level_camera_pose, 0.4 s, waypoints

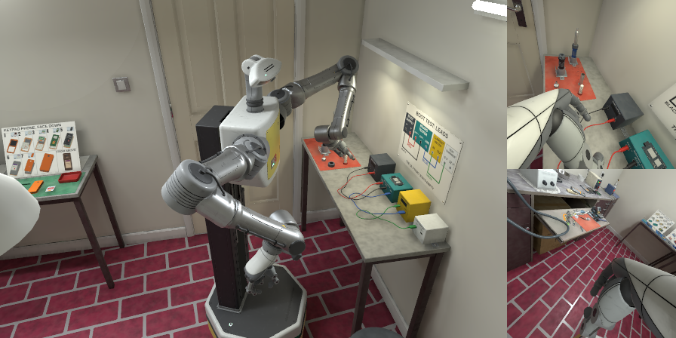R -11 913 735, 16 99 4, -91 16 -38, 11, tips 17 31 122, 18 70 124, 7 47 80, -11 43 71. L 437 900 1503, 70 68 -22, 1 -32 -95, 39, tips 13 -13 128, 16 -89 130, 7 -47 80, -11 -43 71. Base. Camera 1894, -3 53 85, 100 5 0
R497728434516599504409516462011t500500500i500500500m500500500r500500500 L609725626570568478501468405039t500500500i500500500m500500500r500500500 B500500500

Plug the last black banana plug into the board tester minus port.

R497729433516599504409516462011 L609723627573566479500470405039m500500499
